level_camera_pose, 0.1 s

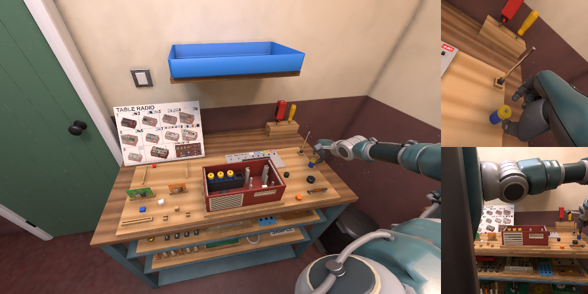R 456 540 570, 2 98 18, 10 -18 98, 22, tips 15 21 124, 15 73 125, 6 43 74, -10 40 66, -22 39 59. Base. Head -31 40. Camera 629, 0 64 77, 100 0 0
R614635393502598518510482598022t500500500i500500500m500500500r500500500l500500500 B500500500 E500500

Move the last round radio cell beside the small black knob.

R614640394501598518510482598023t500499500i500501500l501500500
